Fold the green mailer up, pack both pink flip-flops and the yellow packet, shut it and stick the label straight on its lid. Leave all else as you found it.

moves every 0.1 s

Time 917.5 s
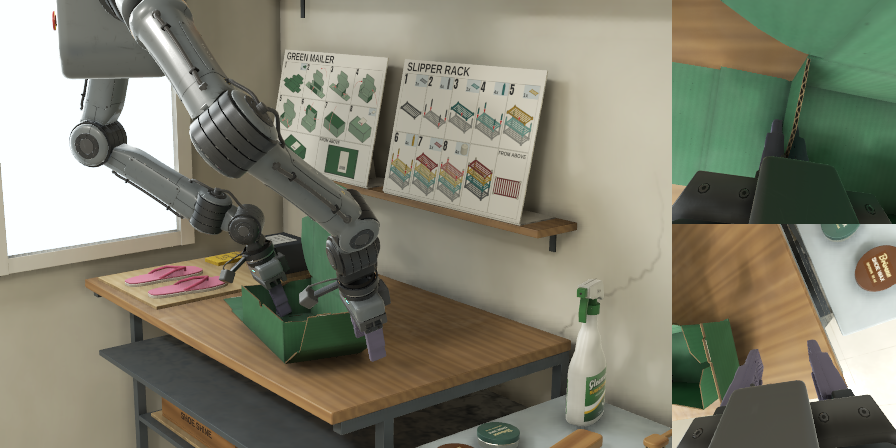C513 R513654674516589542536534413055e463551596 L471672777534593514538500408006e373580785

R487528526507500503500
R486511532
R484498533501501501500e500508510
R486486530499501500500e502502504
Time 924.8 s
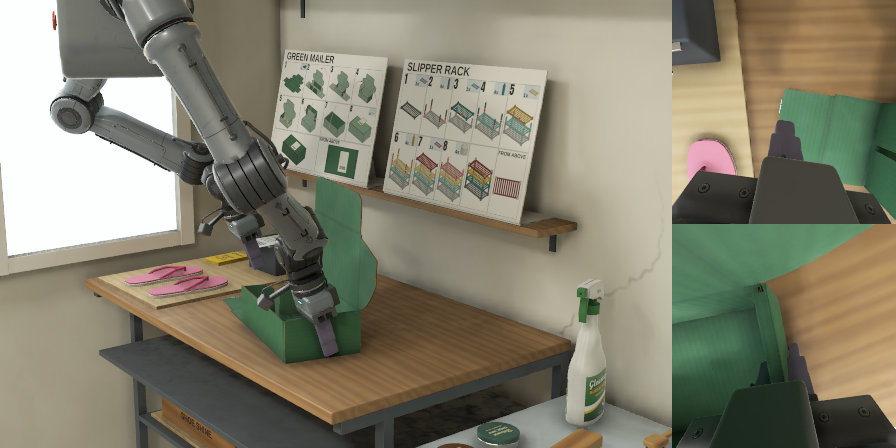C513 R495673716527596511538500407013e465572636 L455657816531594516538503407000e358565809

L494534510497500502500
L498532503
L499527500
L499517499
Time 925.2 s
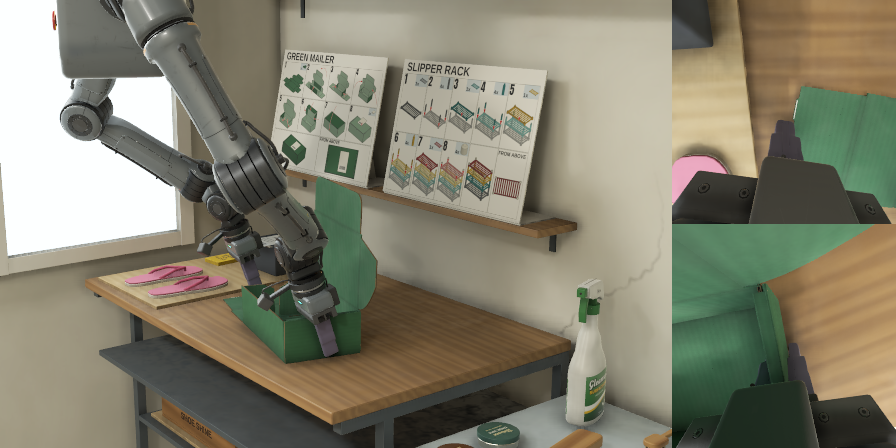C513 R495673716527596511537500407013e465572636 L453672820529595512538500408000e363568807

L499508498
L500502497
L502501494
L503501493
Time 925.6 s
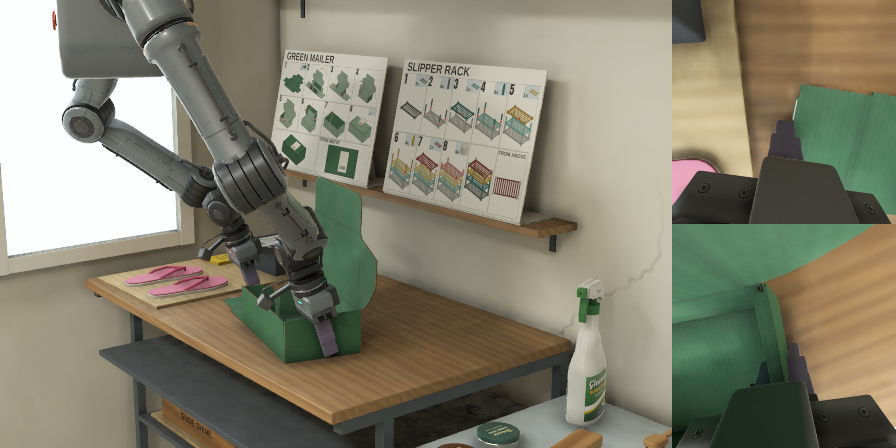C513 R495673716527596511537500407013e465572636 L453674819529595513538501408000e364569807

L502500493499500500500
R498509499501500498500 L502494493494501498500e498498504
L502488493490501496500
L502487493489500495500
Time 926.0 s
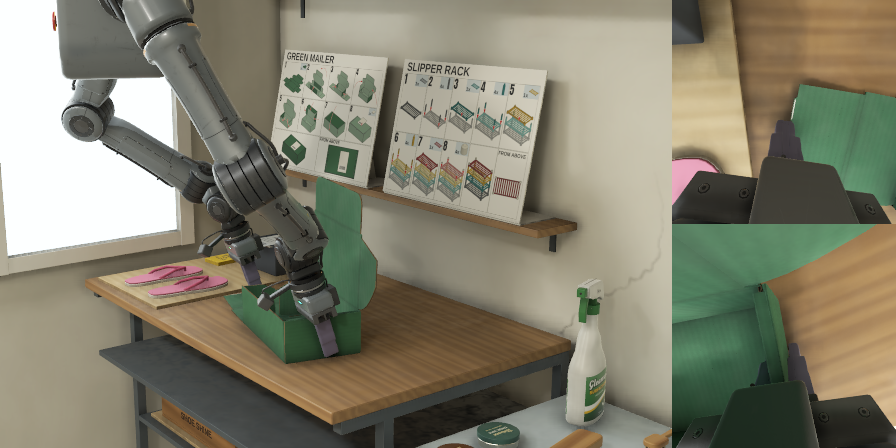C513 R495673716527596511537500407013e465572636 L453672818530595507538494408000e363568808

L502488492489500495500
L502489492489501495500
L503489491489501495500
L504487488486500494500
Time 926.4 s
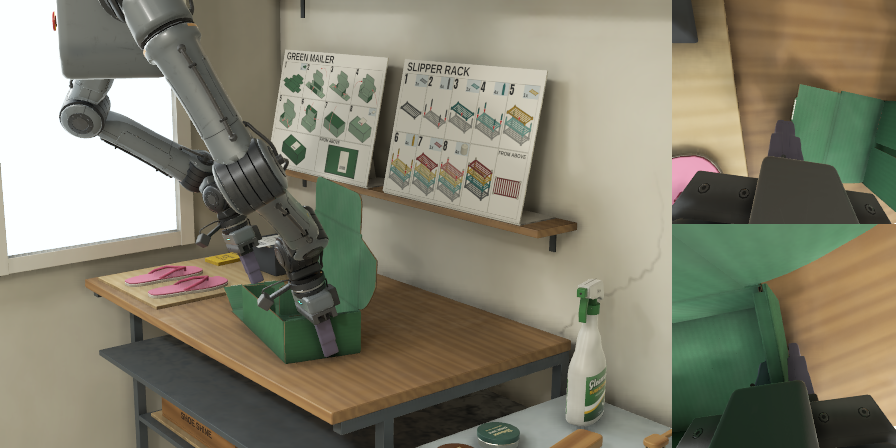C513 R495673716527596511537500407013e465572636 L454666817537593492537478410000e361567809

L505485484484500493500
L507488480484500493500
L508492478486500494500
L507499480492501497500
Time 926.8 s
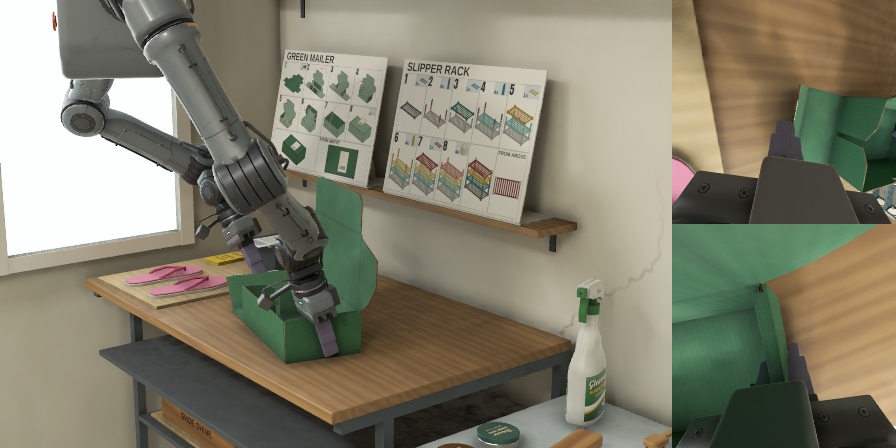C513 R495673716527596510537500407013e465572636 L456661812544586475535458416000e362566810

L507510478496501499500
L508526475498500500500
L508533481
L503529484
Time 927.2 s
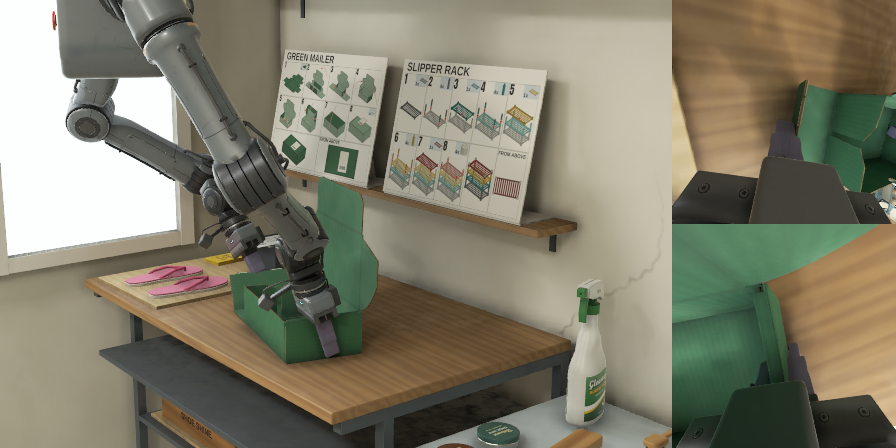C513 R495673716527596510537499407013e465572636 L458665807546584471533453418000e365569807

L506524479
L502498496502499500500
L500484497503500501500
L502476493503500501500
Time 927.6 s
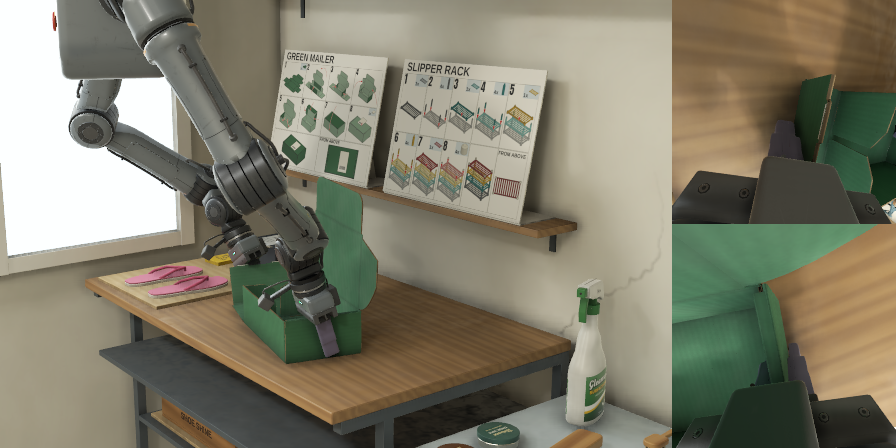C513 R495673716527596511537500407013e465572636 L460669801544585472534455417000e366571805

L504471489504500501500
L506470485503500501500
L506472484502500500500
L503482490
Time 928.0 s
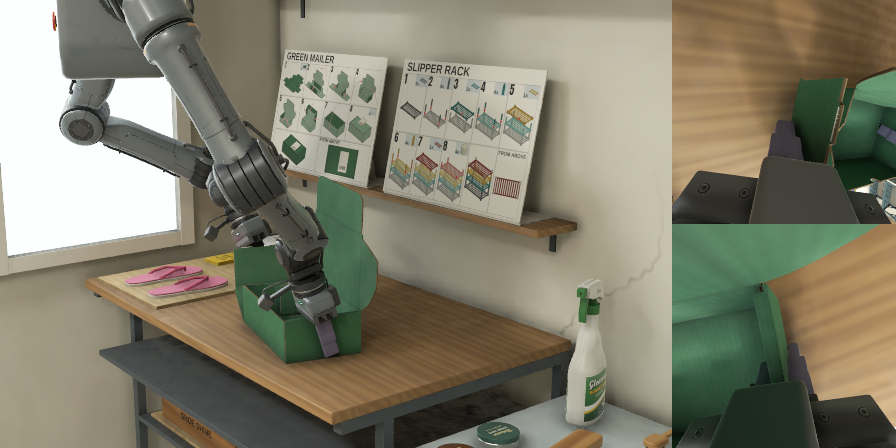C513 R495673716527596511537500407013e465572636 L463657795543587476535459416000e362570804

hold
L499499501500500500500
L499500501
hold
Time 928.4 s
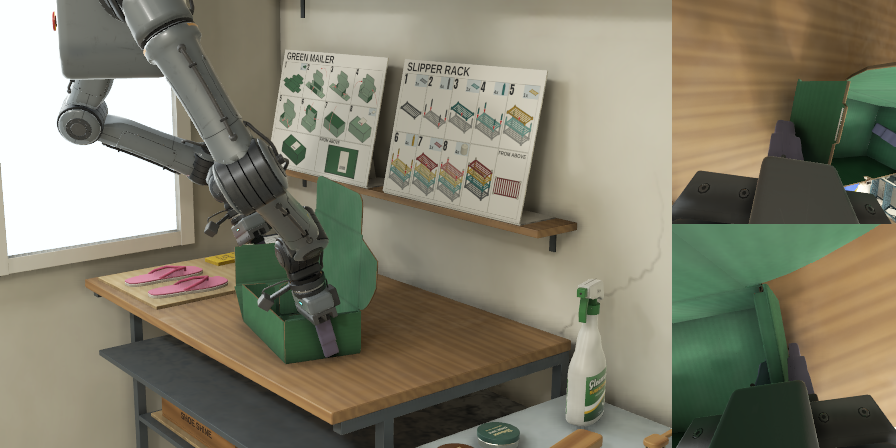C513 R495673716527596511537500407013e465572636 L463655794543587476535459415000e361569804

hold
L504494492500500500540
L509489484500501500540
L511491478500501500540
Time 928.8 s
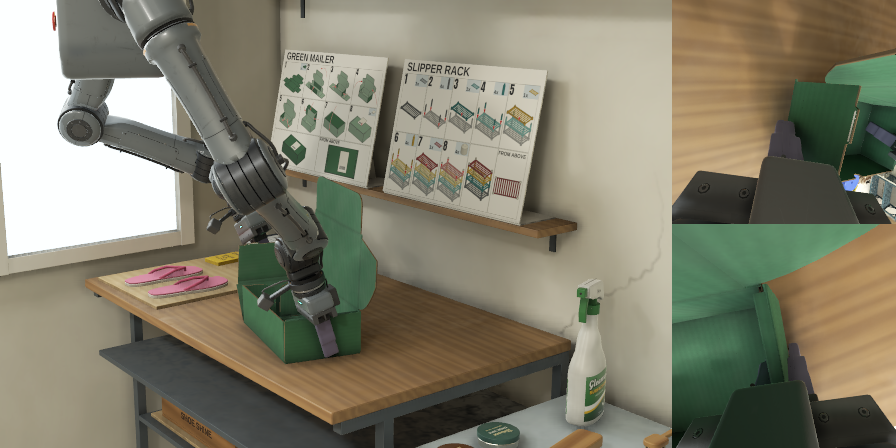C513 R495673716527596511537500407013e465572636 L465652789543587476534460415000e362570803

L510496477500500500540
L509500475500500500540
L509503474500500500540
L510505473502500501536
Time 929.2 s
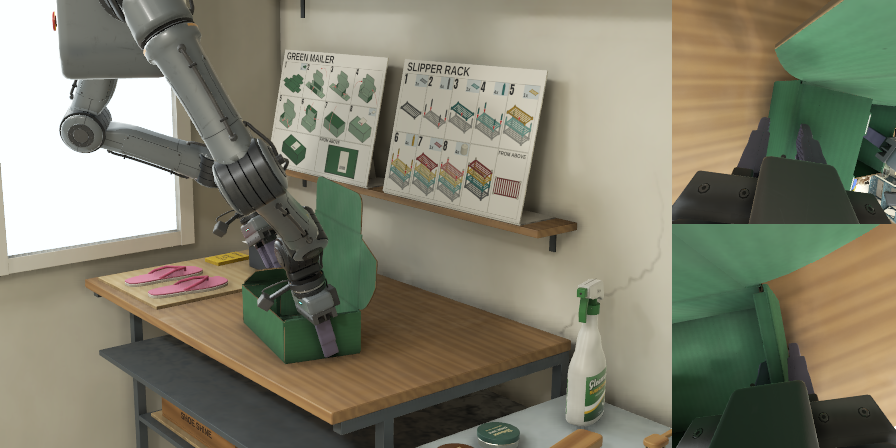C513 R495673716527596511537500407013e465572636 L470652779543587477534460415042e364573798

L511505473504500502500
L508510479508500503500
L503514489513500505500
L500518496515500507500
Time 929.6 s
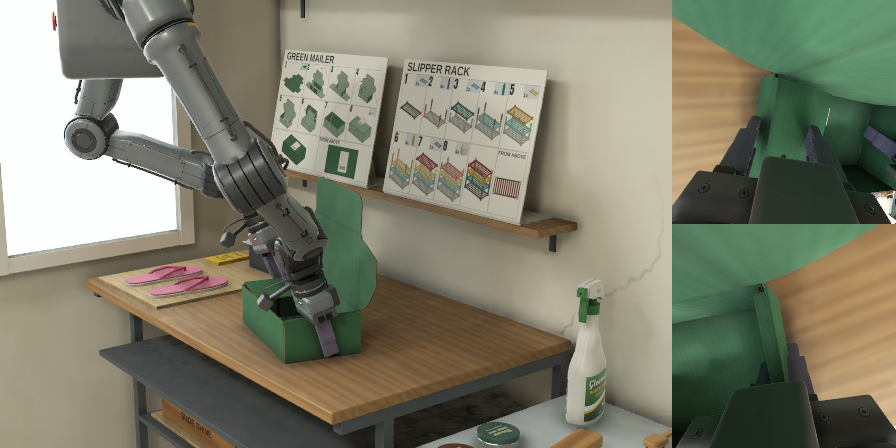C513 R495673716527596511537500407013e465572636 L473656772539591487536472411056e368576793

L498521499514500507500
L497522502513500505500
L496520505511500504500
L497511505507500503500
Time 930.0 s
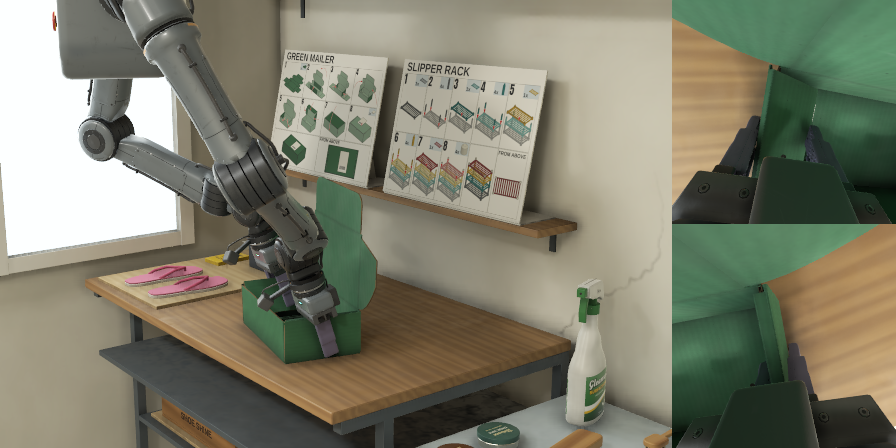C513 R495673716527596511537500407013e465572636 L472665772531595506537494407057e375578796

L498504503
hold
hold
L498503502501500500463
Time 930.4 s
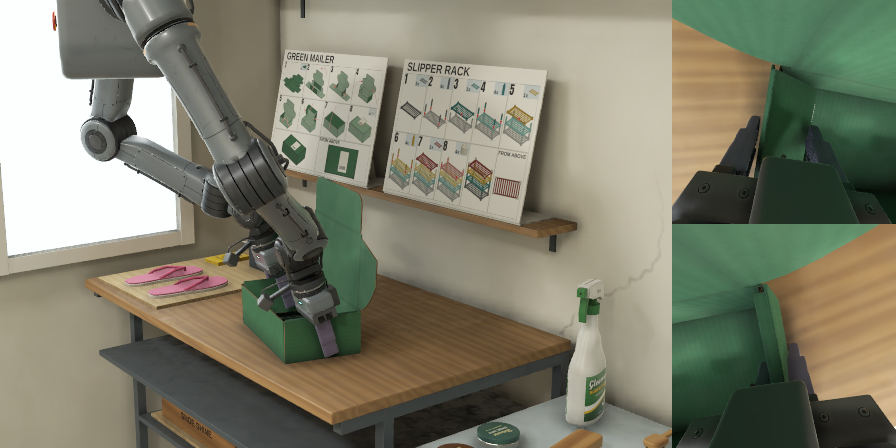C513 R495673716527596511537500407013e465572636 L472665772531595507537495407057e376578796

L497506504502500501500
L496508507503500502500
L496508508504500502500
L496506507
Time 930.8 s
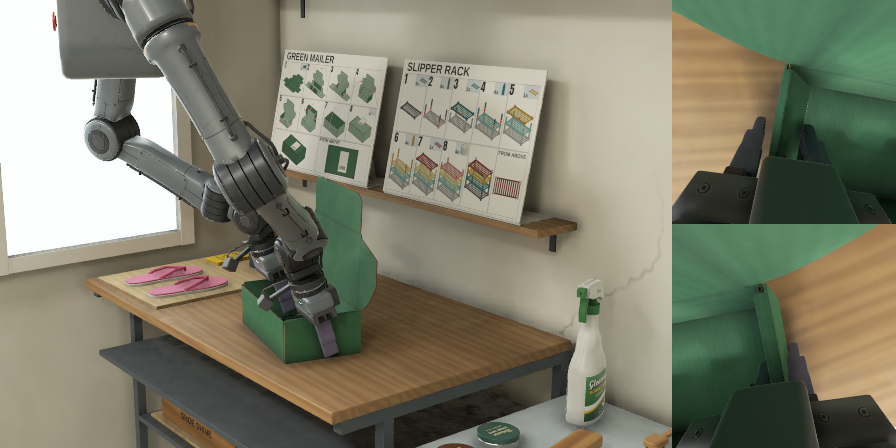C513 R495673716527596511538500407013e465572636 L471668774529595511537499407044e378578798

L497505506
L495504509
L495503510
L494503511
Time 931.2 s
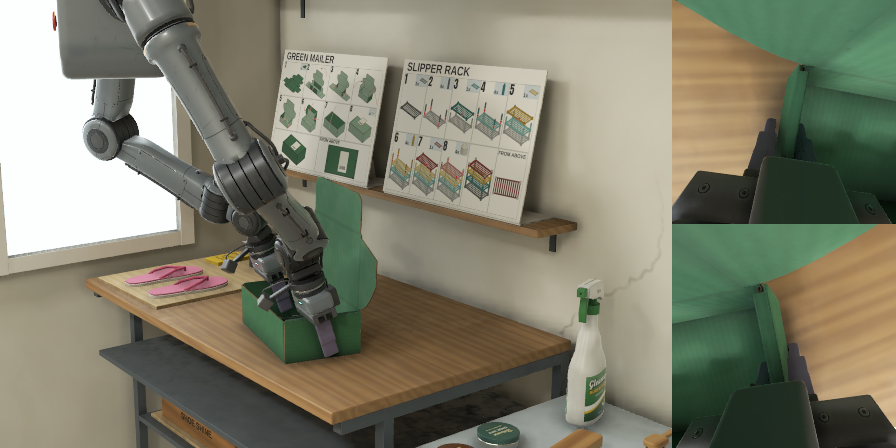C513 R495673716527596511538500407013e465572636 L470670777529595510537499407021e377578798

L495504511
L495508510
L495512509
L494514507
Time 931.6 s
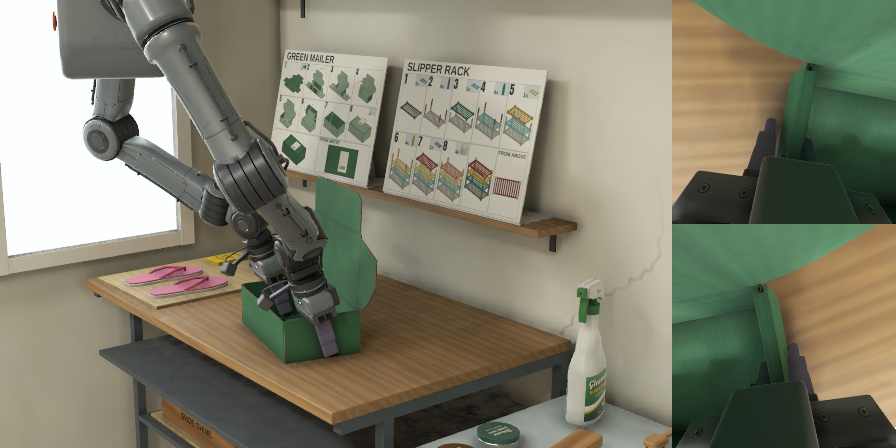C513 R495673716527596511538500407013e465572636 L470672777529595510537499407021e377578798

L494514507
L493515506
L493516506
L493516506
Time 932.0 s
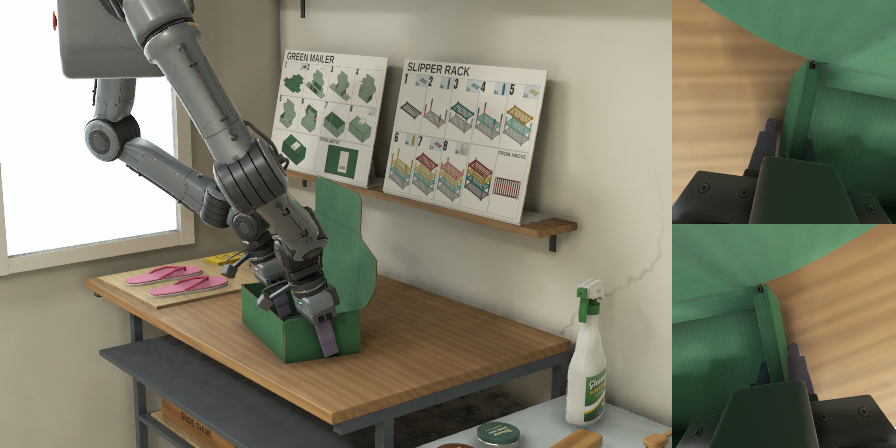C513 R495673716527596511538500407013e465572636 L470673777527596510537499407021e378578797

L493516506
hold
hold
hold
R498505499501500498532 L494508506502500498540
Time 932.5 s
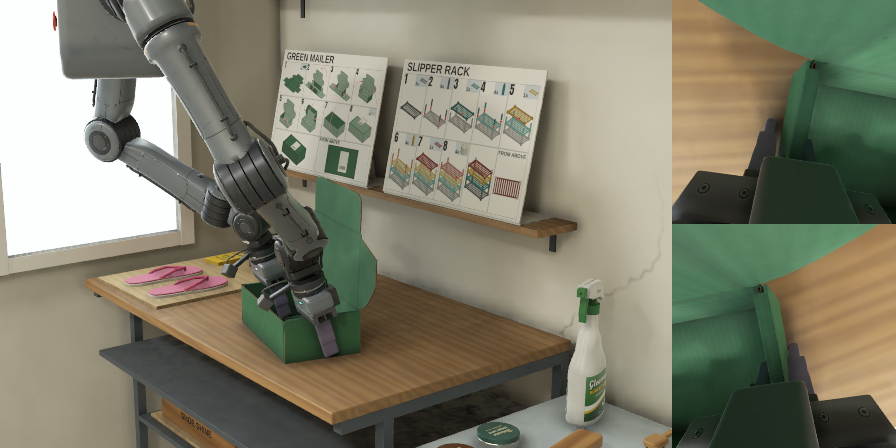C513 R495673716527596511538500407013e465572636 L470673777527596510537499407021e378578797

R498501499 L494501506502500498540
R498499499e504496497 L495499506501500497540
R500498498 L497498505501500497540
R503496498 L500497503501500498540
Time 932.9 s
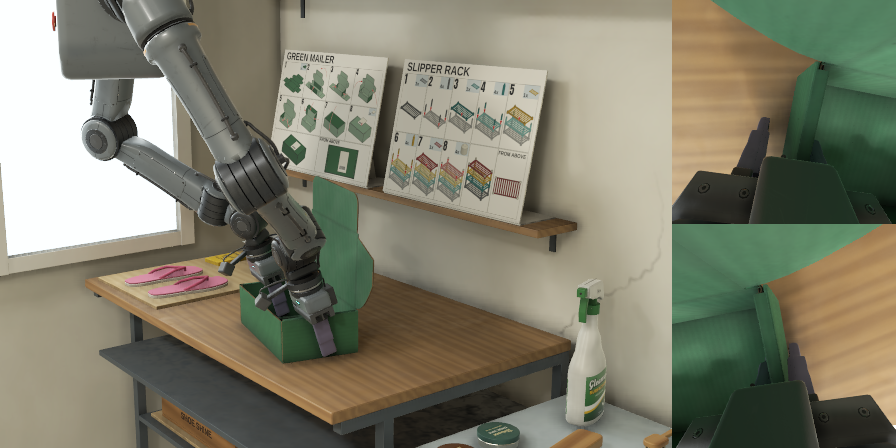C513 R494672716528595511537500407020e466572636 L468672779527596512538501407042e377578798

R500492499 L501493499500501498540
R496477499501499499500 L500478499500500499537
R492460496501498499500 L500462500
R491452494501497499500e499492473 L500454500e486492508
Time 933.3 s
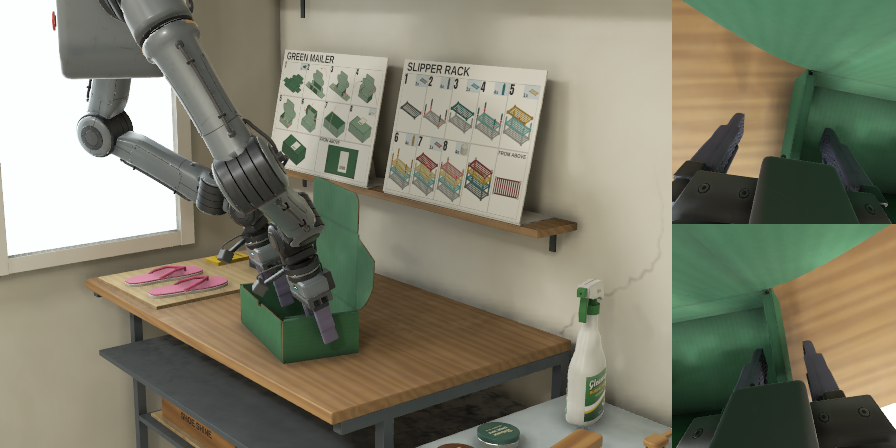C513 R493662715529595513539501408045e465570629 L468662779528595512538500407094e373576800

R492451492501496499500e498493475 L498454503498499500500e483493502
R495454488500491500500e495494477 L491463514495497497500e468492489
R496459482498486502500e496494480 L481476524492495493500
R499467478498483502500 L472490532491494492500
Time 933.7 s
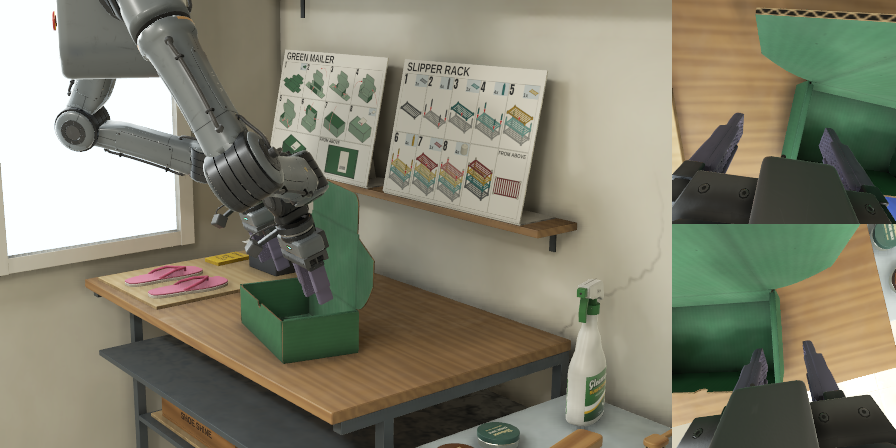C513 R490641709527595516551501414045e464567619 L464646784533594506541492409094e360572796

R505474479499482501500 L469499536491494493500
R510480480502483498500 L466503534492494496500
R514484483506484496500 L463505532494494499500
R515489485509485496500 L460508530497495502500
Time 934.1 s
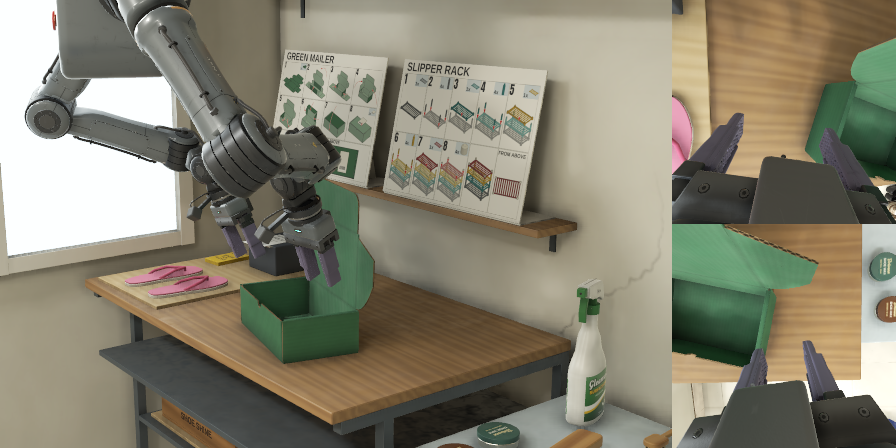C513 R493632701524594526571501430045e465558606 L449646800539592498548478415094e346564793

R517491489511486494500 L458509528499496506500
R519493491512488493500 L456510526500496510500
R519494493513489493500 L455512523502497512500
R520495493514490492500 L455513522503497513500
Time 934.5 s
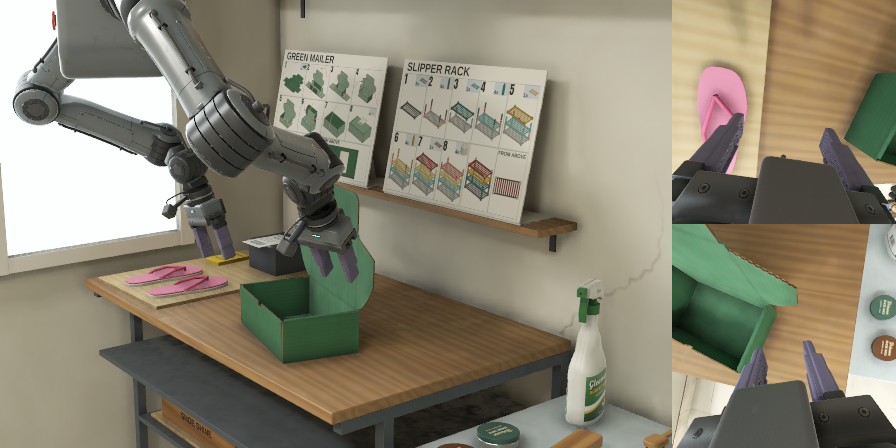C513 R501628696525585547584505446045e461549593 L430651811527596500555485418094e340557796

R520496493514490492500 L455514521503497514500
R519496493514490492500 L462518517502498512500
R518496493513491493500 L472523513502499509500
R510498495508494496500 L483525507502499506500e505503505
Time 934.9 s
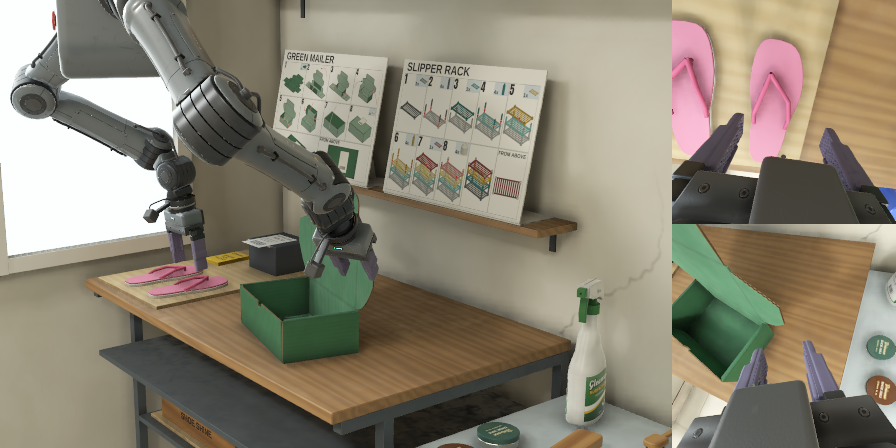C513 R509626694526572564591504458045e458544587 L415657819511599504559497420094e339555799

L491524504
R500500501 L497515503
hold
hold
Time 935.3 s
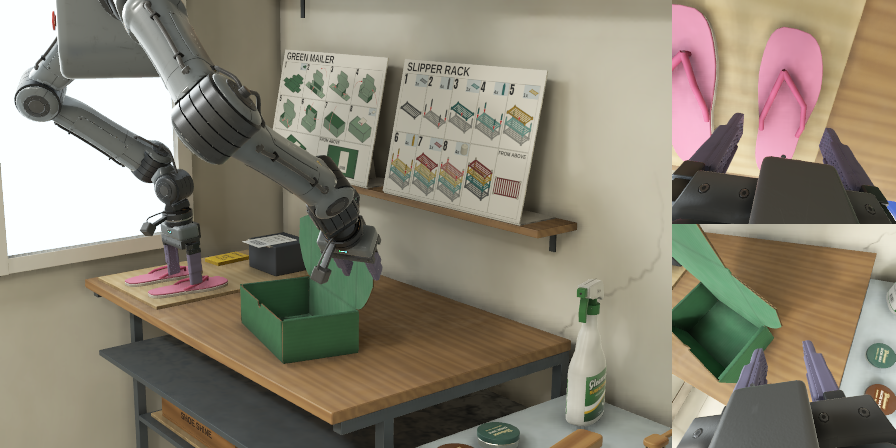C513 R510626693526568569592504462045e458544587 L411665820507600506560500420094e341556800

hold
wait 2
R500501501
R500501502
hold
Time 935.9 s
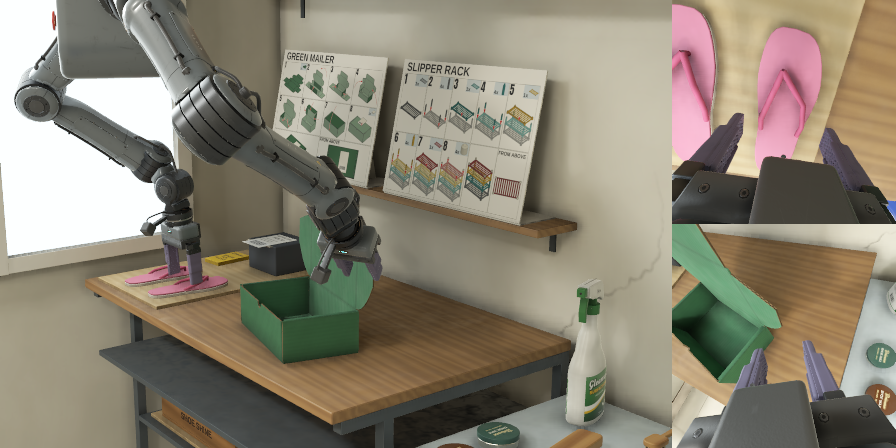C513 R510626693526568569592504462045e458544587 L411665820507600506560500420094e341556800

hold
hold
L501510501500501500489
L501519503500503500500
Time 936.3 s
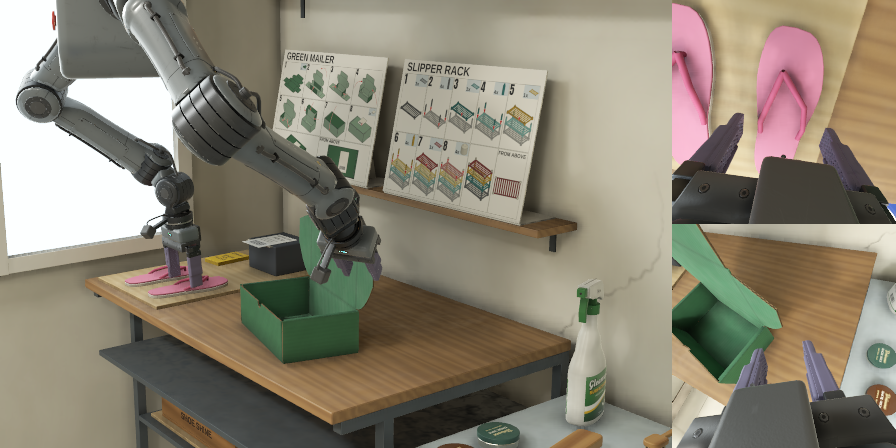C513 R510626693526568568592504462045e458544588 L411668821507600505559500419094e341557800

L501518502
L501512501
L500506499
L500502500
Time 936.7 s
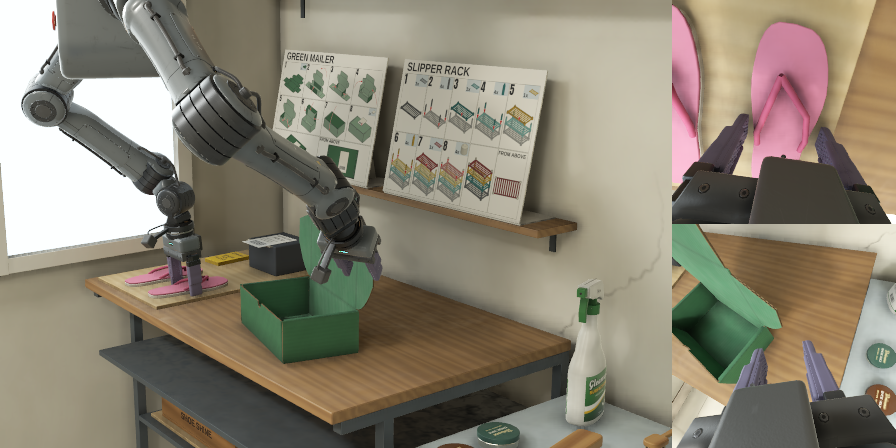C513 R510626693526568568592504462045e458544588 L412673821507600505558500418083e344559800

hold
hold
hold
hold
L500500500500500500469
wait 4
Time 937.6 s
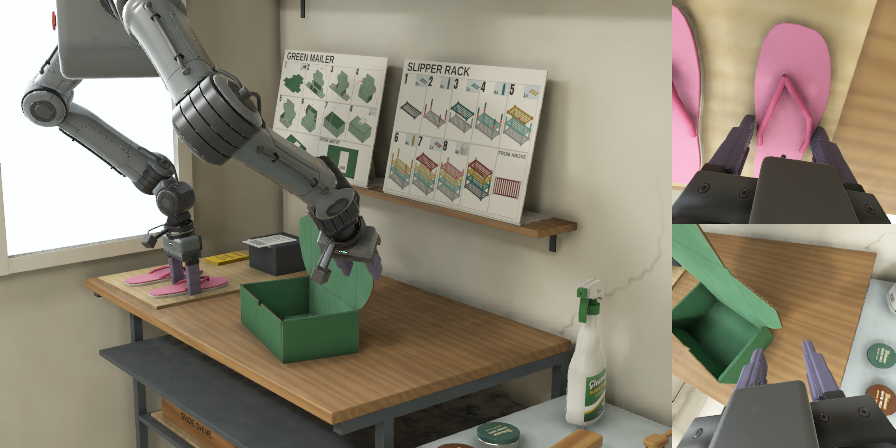C513 R510626693526568569592504462045e458544588 L412673821507600505558500418068e344559800

hold
hold
hold
L500499500
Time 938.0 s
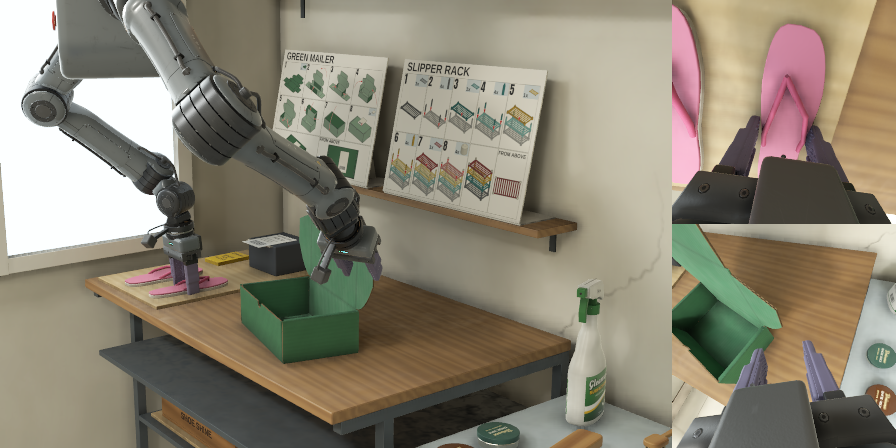C513 R510626693526568569592504462045e458544588 L412673821507600505558500418057e344559800

L500497500
L499489499502498504494
L498477497505494509500
L500469494507491513500
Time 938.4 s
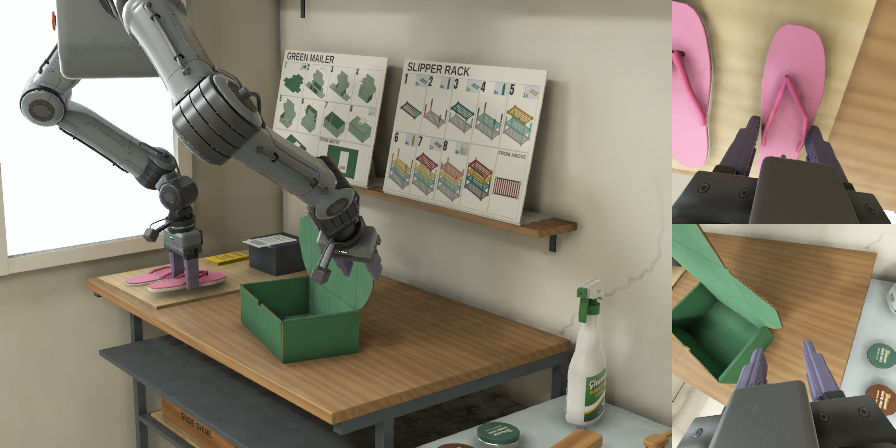C513 R510626693526568569592504462045e458544588 L411667820501600509561507421057e343559799

L502467492508490513500
L509468491508488509500
L517472487507485504500
L526479485506484498500
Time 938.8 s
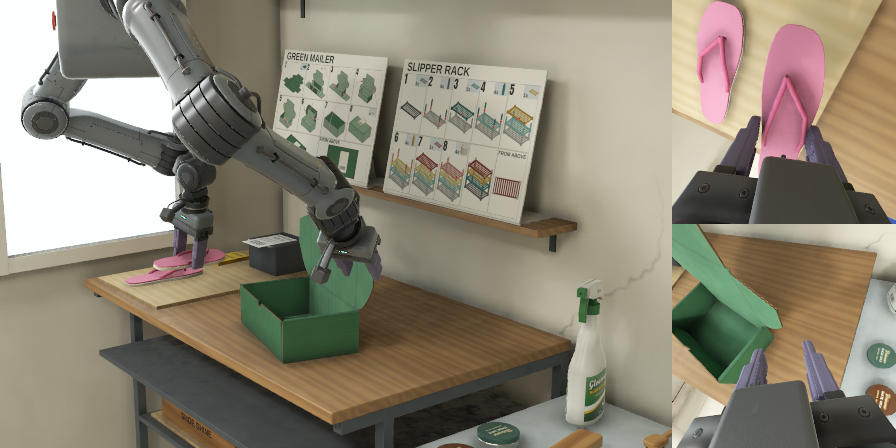C513 R510626693526568568592504462045e458544588 L415653816485597519573524436056e346566788

L532486485504485492500
L533491486503486488500
L533493485503487487500
L534493484502487488500
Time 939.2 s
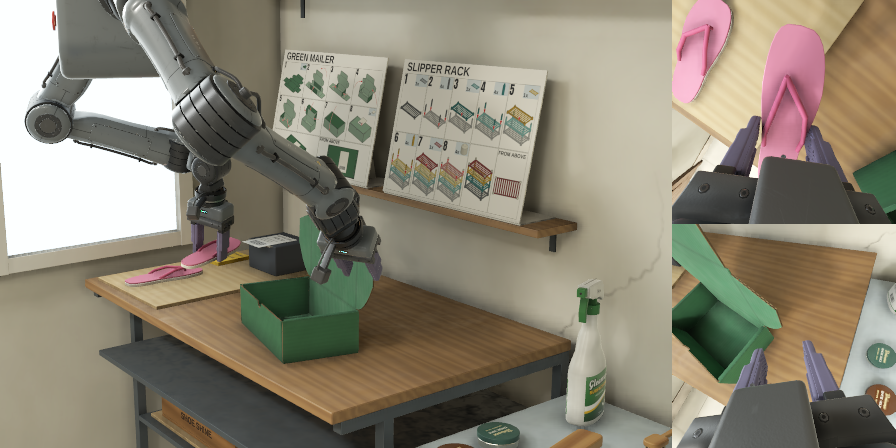C513 R510626693526568568592504462045e458544588 L429649809495597522588514455056e348566790

L536492482502486488500
L536493478501485488500
L536493475501485489500
L537494469500485491500
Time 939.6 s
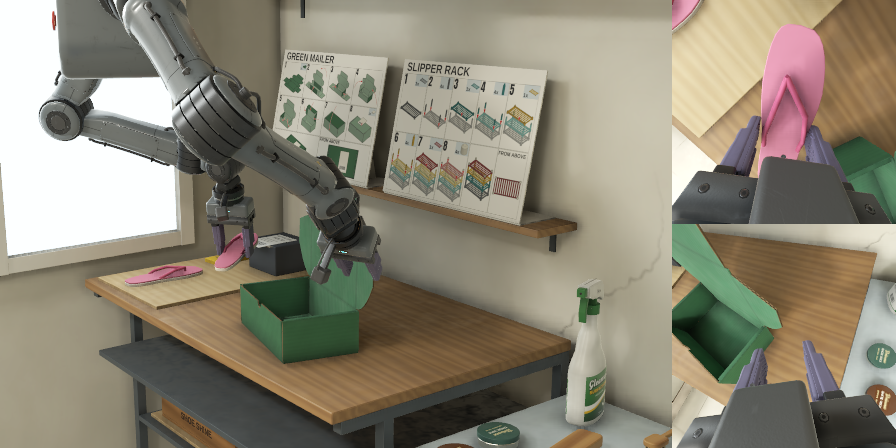C513 R510626693526568569592504462045e458544588 L445645799507597524597499476056e356567801

L536495463498485494500
L533497458497485497500
L530499455496486499500
L529499455495488501500
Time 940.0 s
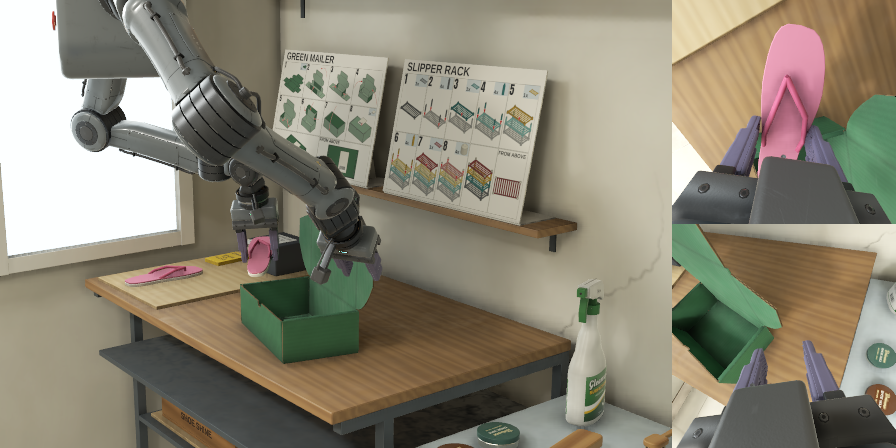C513 R510626693526568568592504462045e458544588 L459644781507597522600493499056e372575802

L528500453494488502500
L527500452494488502500
L527500453494488502500
L526500456494489501500
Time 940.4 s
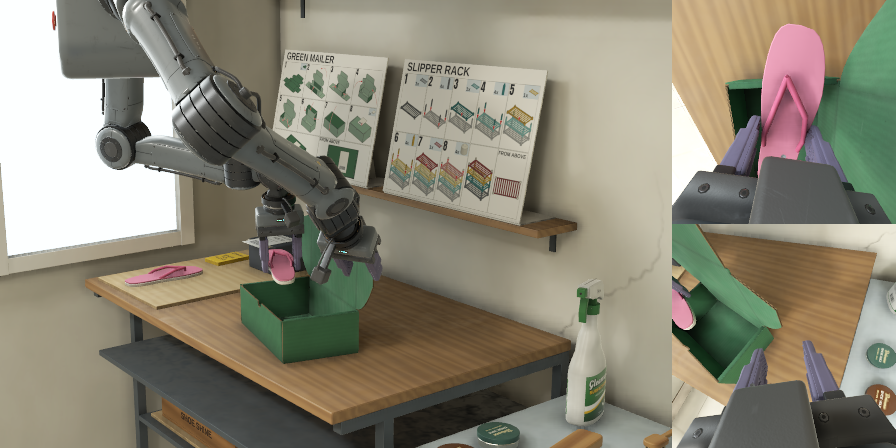C513 R510626693526568568592504462045e458544588 L470644763501599515599496516056e388582788

L523500460495490501500
L519503467496492501500
L514510474498495501500
L508511484499498500500
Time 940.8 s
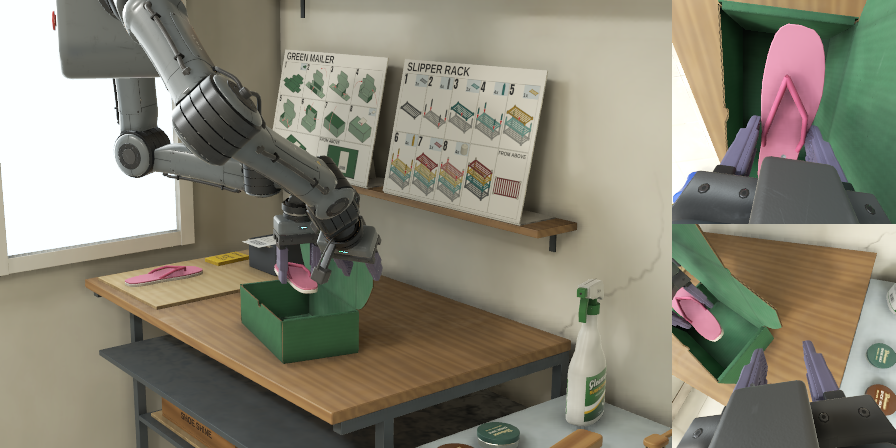C513 R510626693526568568592504462045e458544588 L480646745497600509595500530056e399584777

L503505494
L500501500
hold
hold
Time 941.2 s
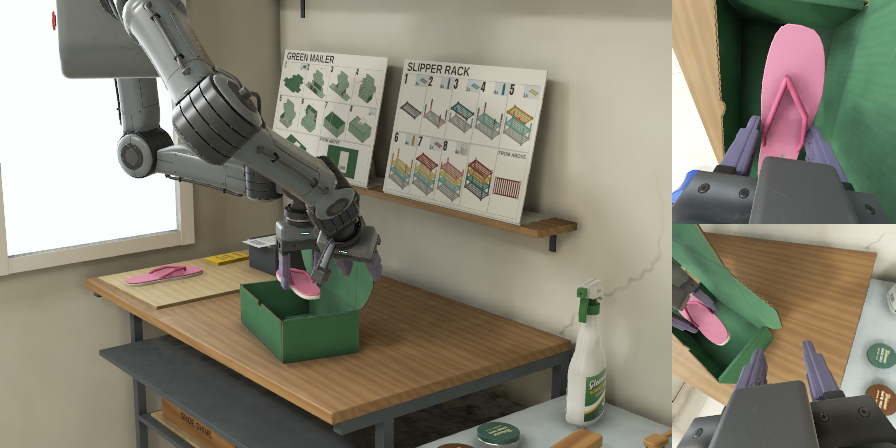C513 R510626693526568569592504462045e458544588 L481648744498600508595500531056e400584776

L499515500
L499530501
L498536500
L499535500e505500497
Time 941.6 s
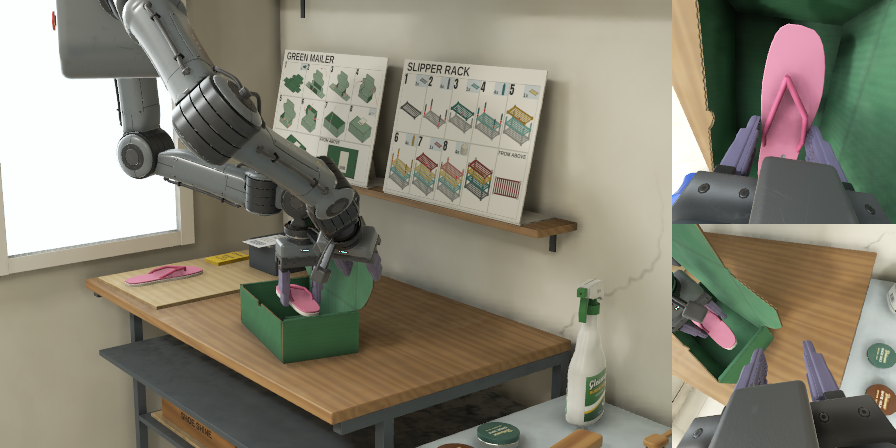C513 R510626693526568568592504462045e458544588 L480658744497600508595500531056e400584774

L499532500
L499528501
L499524500
L500519500
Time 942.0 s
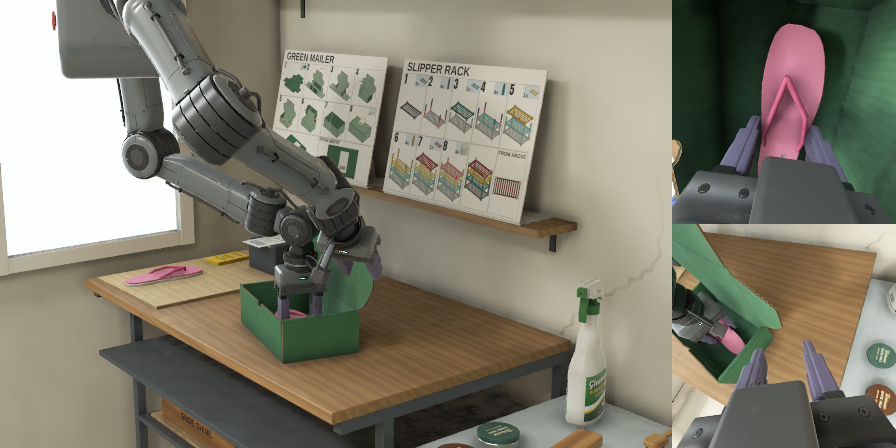C513 R510626693526568568592504462045e458544588 L480670744497600508595500530056e403584772

L500510501
hold
L500500500
hold
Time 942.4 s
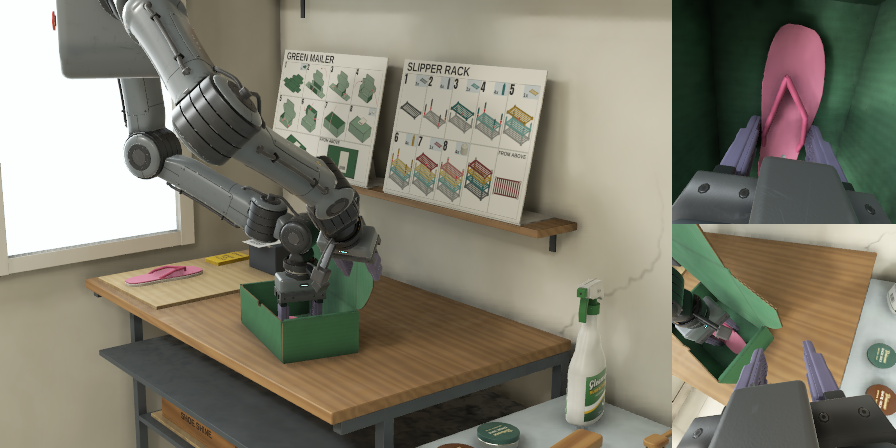C513 R510626693526568568592504462045e458544588 L480674744498600508595500531056e404584772

L500500500500500500538
hold
hold
hold
hold
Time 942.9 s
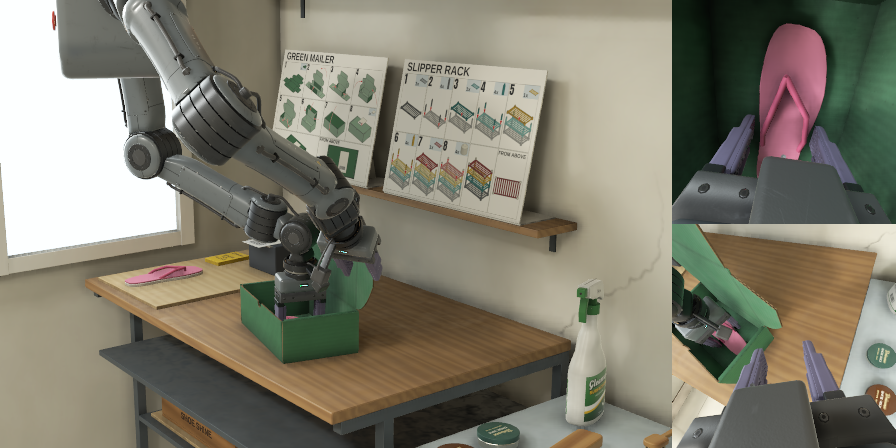C513 R510626693526568568592504462045e458544588 L480674744498600508595500531076e404584772

hold
hold
hold
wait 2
L500496500
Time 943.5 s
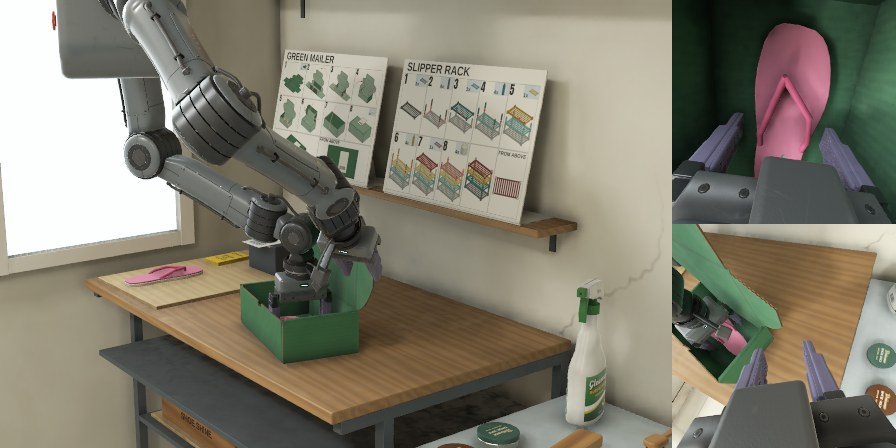C513 R510626693526568568592504462045e458544588 L480674744498600508595500531094e404584772

L500478500500501500500
L500459500500503500500
L500450500500503500500
L499449503500504501500
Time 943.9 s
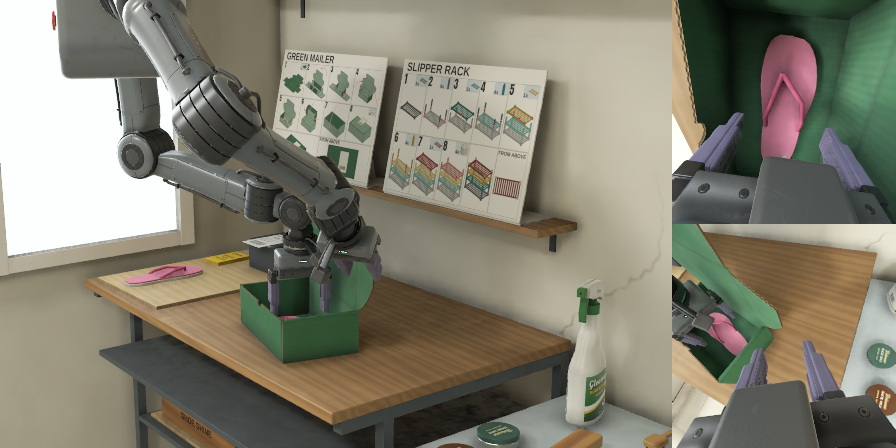C513 R510626693525568569592504462045e458544588 L480659744498600508596500528094e400584775

L492458516502507502500
L484470531504510503500
L477485542505512504500
L475496547506512504500
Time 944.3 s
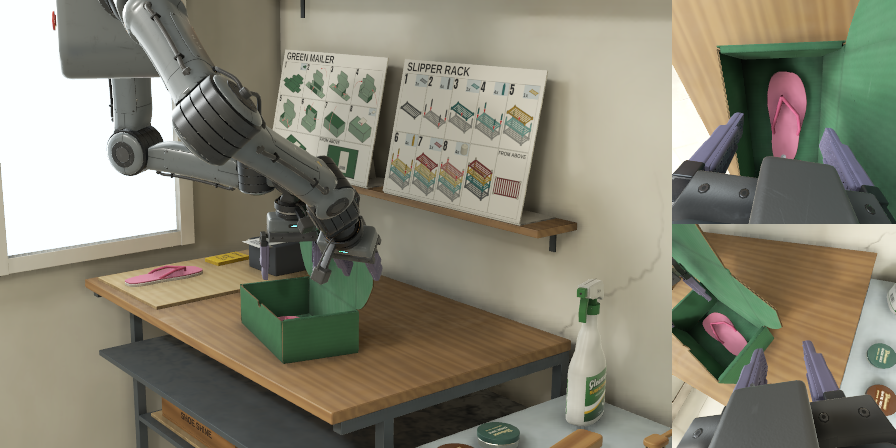C513 R510626693525568569592504462045e458544588 L474645756496599513599502514094e392583783

L474500549506513504500
L475500550506513504500
L474500550506513504500
L474500549506513504500
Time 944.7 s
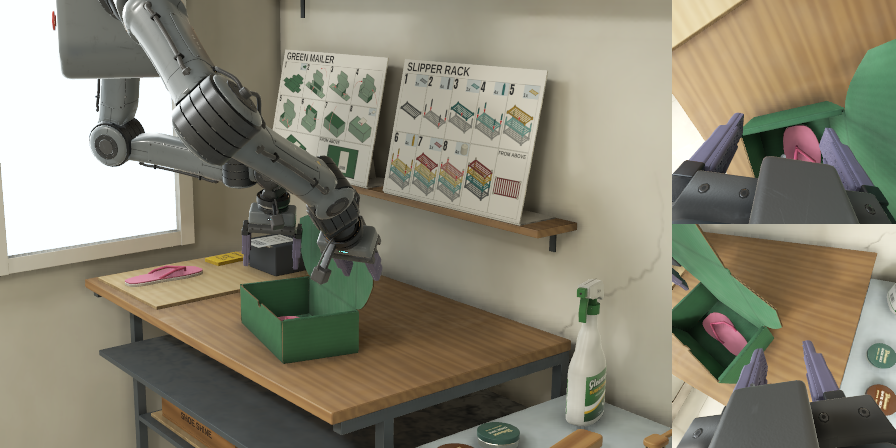C513 R510626693525568569592504462045e458544588 L462645778494597523600507494094e381580794

L473501548505513504500
L471502546504513503500
L468503543503512502500
L466504541501512502500
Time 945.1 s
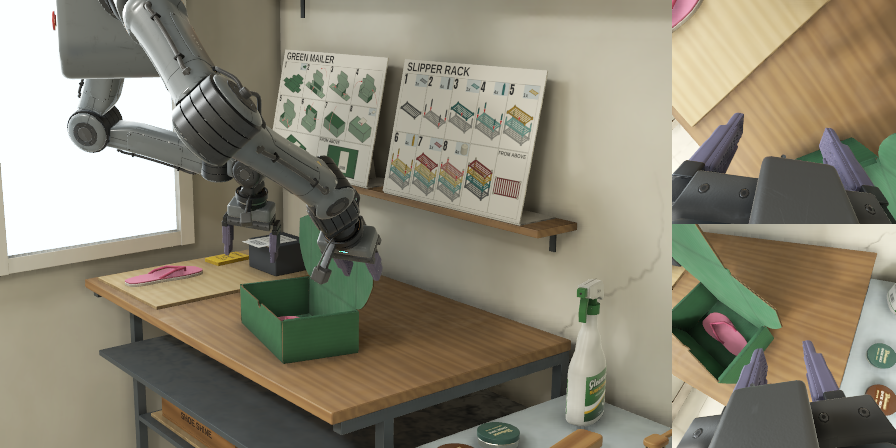C513 R510626693525568569592504462045e458544588 L450646798495595530596513476094e367573802

L464504538499512501500
L462506535497512501500e461484485
L460507533495512500500e465486479
L460507532495512500500e470487476
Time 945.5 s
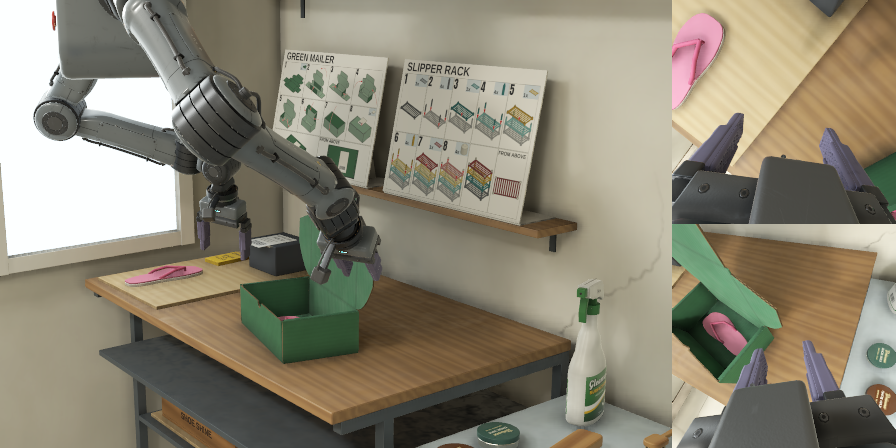C513 R510626693525568569592504462045e458544587 L433648815500597526590512457094e349566796

L458507531495512500500e476487479
L458507530494511500500e481487491
L458507531494511500500e484485503
L458507532495512500500
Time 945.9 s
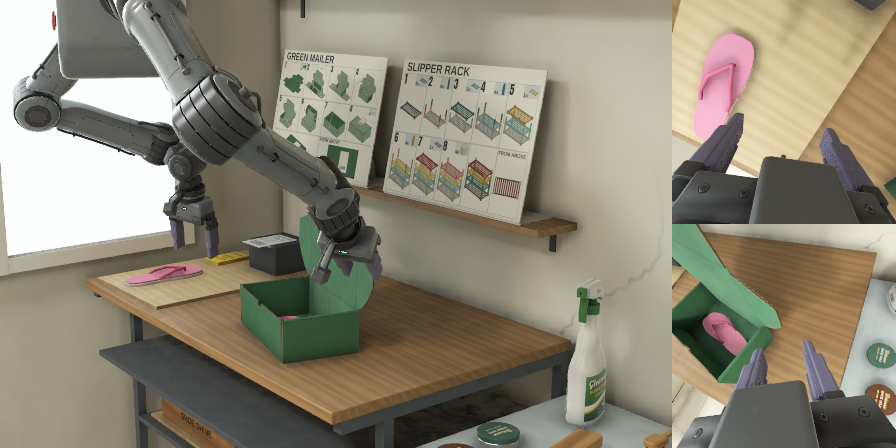C513 R510626693525568569592504462045e458544588 L415652829504598517580507441094e340559791

L458507530495512500500
L460508529494511500500
L465513526495510500500
L471519521496508500500
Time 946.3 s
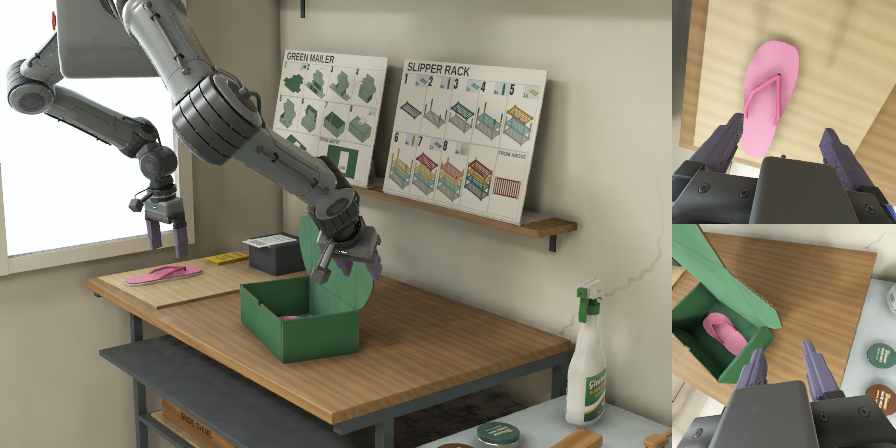C513 R510626693525568569592504462045e458544588 L398656842506599508569502427094e336552799

L482524512498505500500
L492525506
L498516502
L499505501500500500500
